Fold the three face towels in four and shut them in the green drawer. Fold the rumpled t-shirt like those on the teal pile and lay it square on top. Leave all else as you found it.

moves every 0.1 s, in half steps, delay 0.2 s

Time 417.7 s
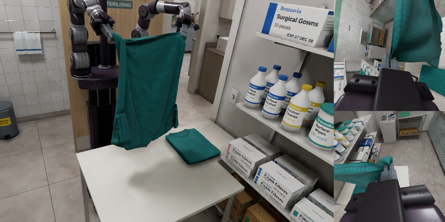C528 R452556511560547436427500432003e379536605 L531556558498551414471582549007e475538645

hold
hold
hold
hold
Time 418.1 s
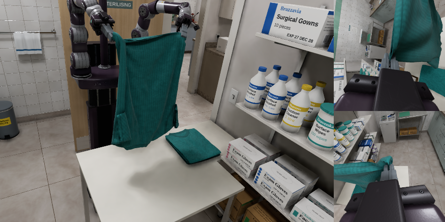C528 R452556511560547436427500432003e379536605 L531556558498550414471582549007e475538645

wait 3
R496498501
R492498499 L501496506
R490498498 L505496507
R490498498 L505498507
R490498498 L505498507
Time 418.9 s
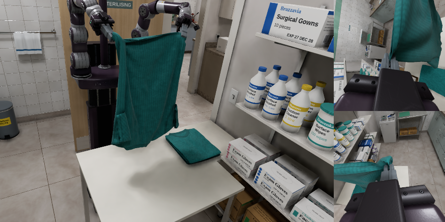C528 R451556510560547436427500432003e379536605 L531556559498550414471582549007e476539645

R490496498 L505498507
R488496498 L505498507
R488498498 L507498507
R490498498 L507498507
